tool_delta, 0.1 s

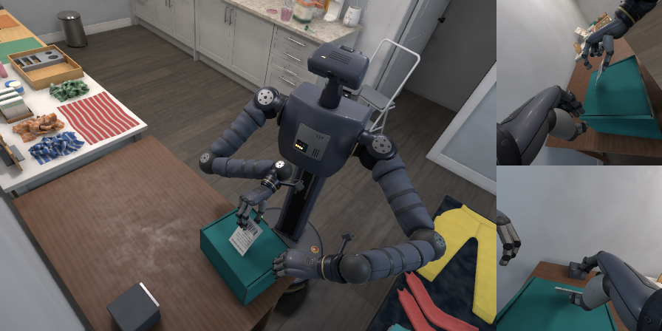R 92 822 539, -19 77 -60, -77 -50 -40, 33, tips 14 22 124, 24 70 125, 7 70 125, -10 40 66, -21 39 60. L 199 822 395, -24 97 9, 90 26 -34, 14, tips 15 -32 124, 21 -61 125, 4 -62 126, -13 -62 122, -27 -64 109. Base. Camera 1057, 8 71 70, 99 -11 0

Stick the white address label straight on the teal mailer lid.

R497497506499499500499t501500499l500500500 L500500500500500500501t500500500i500499500m500500500r500500500l500500500 B500500500
